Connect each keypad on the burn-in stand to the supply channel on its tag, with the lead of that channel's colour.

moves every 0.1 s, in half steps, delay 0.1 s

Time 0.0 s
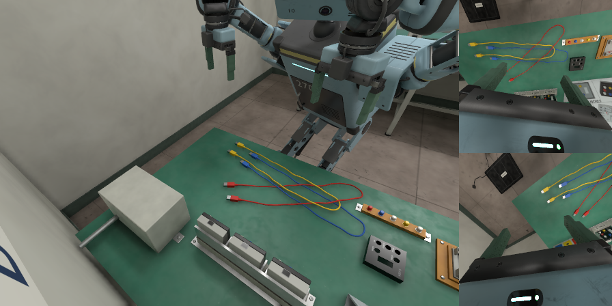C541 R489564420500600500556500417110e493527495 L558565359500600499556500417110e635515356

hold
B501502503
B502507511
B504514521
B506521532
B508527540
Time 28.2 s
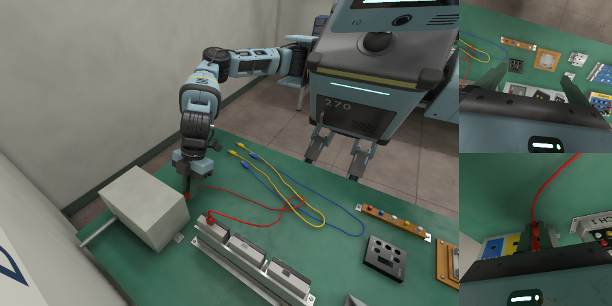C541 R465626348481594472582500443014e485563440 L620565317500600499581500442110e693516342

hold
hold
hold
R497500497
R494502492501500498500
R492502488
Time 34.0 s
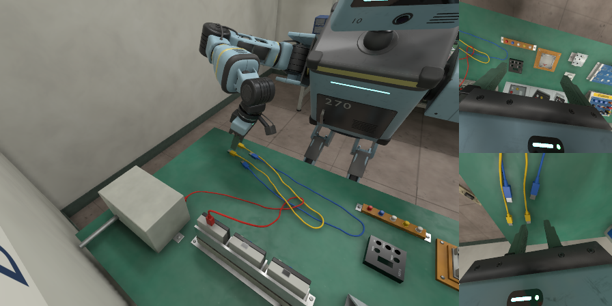C541 R501617394473595517448501415034e484548453 L620565317500600499581500442110e693515342

R501524511502510501500
R500510503
R500504500
hold
hold
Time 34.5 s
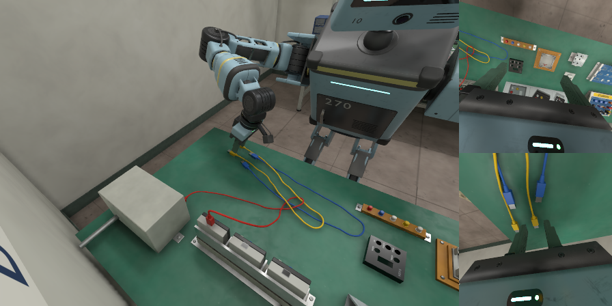C541 R502623397473594521439500421034e484550452 L620564317500600499581500442110e693515342

R495506503
R493516508500502500500
R489526512
R488532514498504499500
R488532514
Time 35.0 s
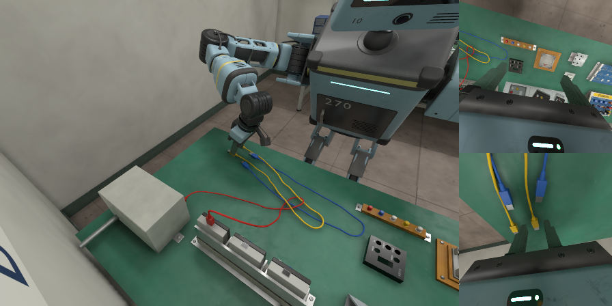C541 R500628399474594521438500422034e483553454 L620565317500600499581500442110e693515342

R491530511
R493524505
R496518505
R497510503
hold
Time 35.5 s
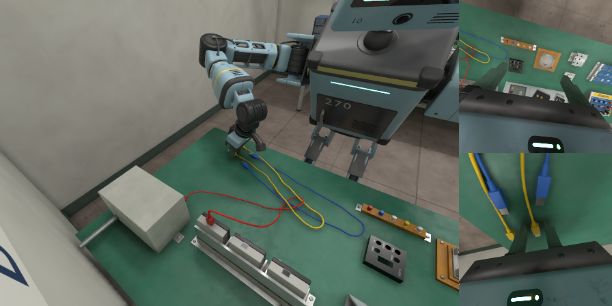C541 R498633401474594521437500422034e482556456 L620565317500600499581500442110e693515342

R498504499499500502466
hold
hold
hold
hold
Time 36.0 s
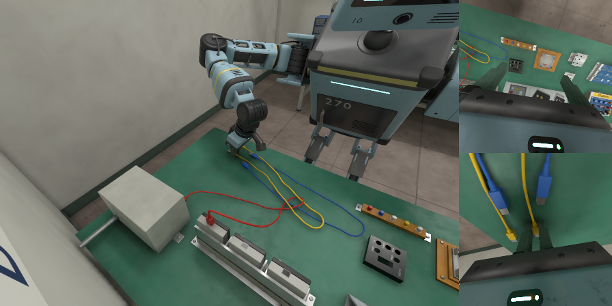C541 R498633401474594521437500422014e482556456 L620564317500600499581500442110e693515342

hold
R498490499e503488500
R501474493499502502500
R507448471489510506500
R512426447475520513500
R517422427467526516500
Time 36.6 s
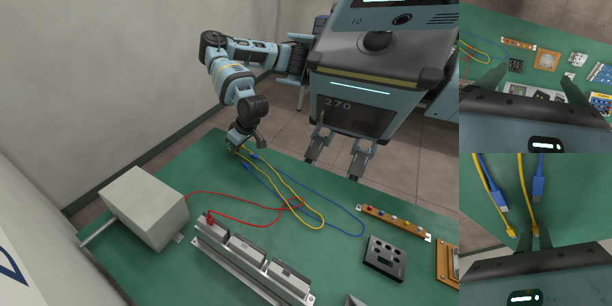C541 R499628398472594518435496424014e482553455 L620565317500600499581500442110e693515342

R520430414461528517500
R522440405457530516500e525464450
R523446401456530514500
R522450399455528511500
R522456397454528507500
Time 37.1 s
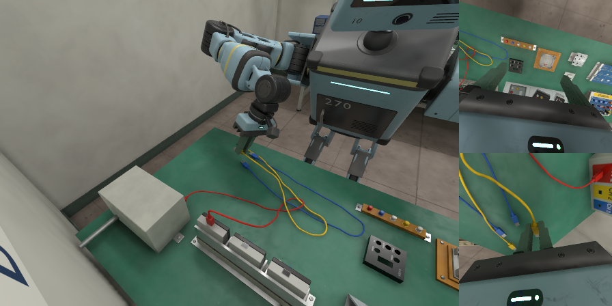C541 R504609375460591493421462452014e488544444 L620564317500600499581500442110e693515342

R523460395452528506500
R524462394451528505500
R524464394451526502500e532496446
R524466394450524499500e535498445
R524470394449522498500e535506445
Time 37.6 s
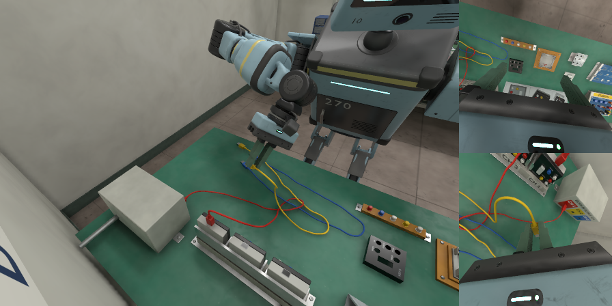C541 R511598346451581467416447495014e496541428 L620565317500600499581500442110e693515342

R523474395447522496500e535514445
R523478392446520492500e533524447
R523480392445518489500e535528448
R522484394445516489500
R520490398445514487500
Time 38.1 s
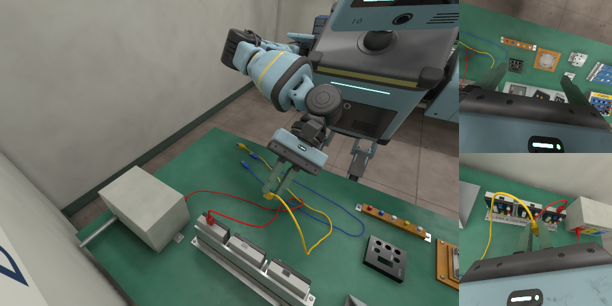C541 R518591317446562442416460537014e507546413 L620565317500600499581499442110e693515342

R516500403447510485500
R513508410449508485500
R507518432458506487500
R504524453470504489500
R498522475483500495500
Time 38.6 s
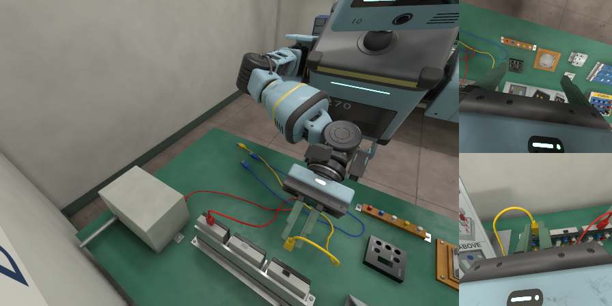C541 R522592292446538425418494556014e516559401 L620565317500600499581500442110e693515342

R497514492
R496506499500500500500
R497502500
hold
hold
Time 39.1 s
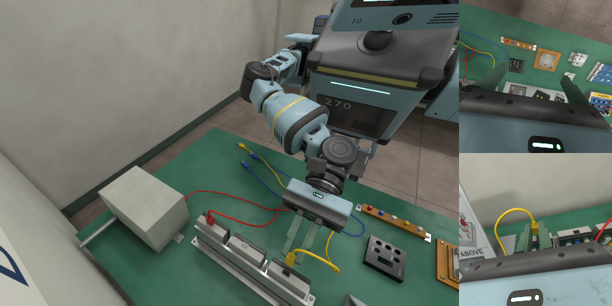C541 R522595289447534423418500557014e517563400 L620565317500600499581500442110e693515342

R500500500
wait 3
R498504496501502498500
R497506492
R498512493503502500500
R500516497
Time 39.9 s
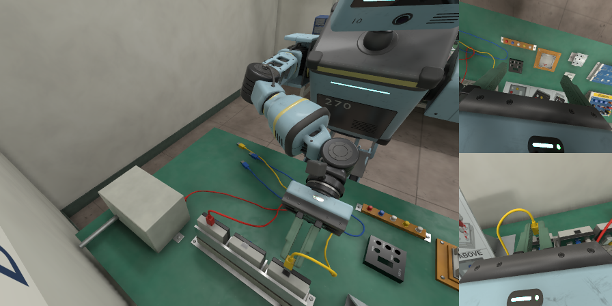C541 R521596287446535423418500558014e518564399 L620565317500600499581500442110e693515342

R500516500
R498514499
R498512499
R500512500
R500510500e503500497
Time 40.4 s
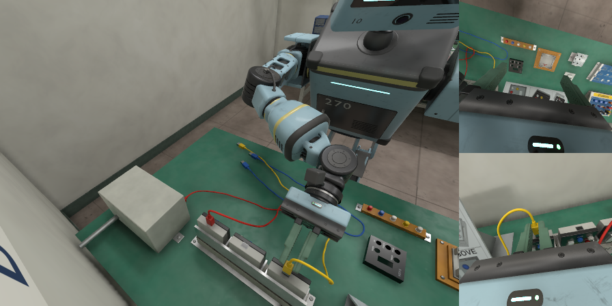C541 R521600287446535424419500558014e519566398 L620565317500600499581500442110e693515342

R500510500e503500497
hold
R500506500
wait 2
R500516500
R500526500
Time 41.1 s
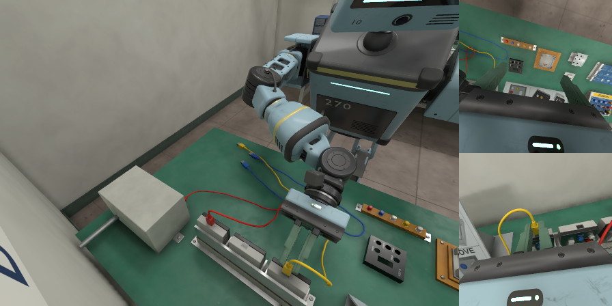C541 R521601287445535424419500558014e520566398 L620564317500600499581500442110e693516342

R500532500
R498538499
R498536499
hold
hold
